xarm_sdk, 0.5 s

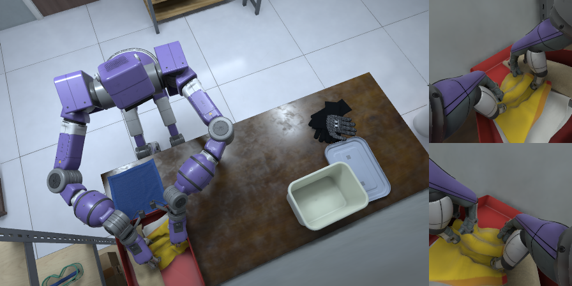R 702 -107 31, 10 20 -97, 99 11 13, 48, tips 15 16 124, 23 78 125, 6 80 125, -10 40 65. L 672 -18 31, 3 -19 -98, -99 11 -5, 1, tips 16 -41 122, 23 -57 125, 6 -56 124, -10 -43 55. Base. Camera 768 123 1200, -33 11 -94, 33 94 0
right.set_servo_cartesian([702.5, -106.8, 31.5, 172.5, -10.7, 97.8])
right.set_gripper_position(422)
right.move_thumb(15.1, 16.4, 124.2)
right.move_index(23.4, 78.5, 125.2)
right.move_middle(6.3, 79.6, 125.0)
right.move_ring(-9.8, 40.4, 65.4)
left.set_servo_cartesian([672.3, -17.9, 30.8, -177.0, -10.8, -96.7])
left.set_gripper_position(8)
left.move_thumb(16.4, -40.7, 122.4)
left.move_index(23.0, -57.2, 124.5)
left.move_middle(6.0, -56.1, 124.0)
left.move_ring(-10.1, -43.0, 55.3)
base.move(0.0, 0.0, 0.0)

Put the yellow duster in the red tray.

right.set_servo_cartesian([697.4, -107.3, 31.6, 172.4, -10.6, 98.7])
right.set_gripper_position(152)
right.move_thumb(16.2, 35.5, 121.4)
right.move_index(23.4, 66.1, 124.2)
right.move_middle(6.3, 66.8, 123.0)
right.move_ring(-9.8, 40.4, 61.1)
left.set_servo_cartesian([672.5, -17.9, 30.3, -177.0, -10.8, -96.7])
left.set_gripper_position(0)
left.move_thumb(16.6, -48.7, 119.3)
left.move_index(22.3, -52.5, 123.1)
left.move_middle(5.8, -51.9, 122.1)
left.move_ring(-10.0, -42.8, 55.5)
base.move(0.0, 0.3, 0.0)
